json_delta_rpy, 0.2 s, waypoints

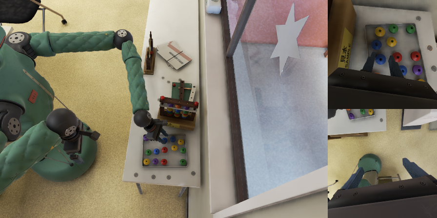R 470 -403 385, 0 0 -100, 0 -100 0, 110. L 812 -261 45, 53 -23 -82, -39 -92 0, 38. Base. Camera 731 -736 1221, 7 49 -87, 99 -10 3

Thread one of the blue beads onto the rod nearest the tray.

{"right": {"position": {"x": 0.1, "y": 0.1, "z": 0.0}, "rotation": {"roll": 0.0, "pitch": 0.1, "yaw": 0.0}}, "left": {"position": {"x": 0.5, "y": 0.1, "z": -7.7}, "grip": 0.38}, "base": {"forward": 0.1, "left": 0.0, "turn_left": 0.0}}
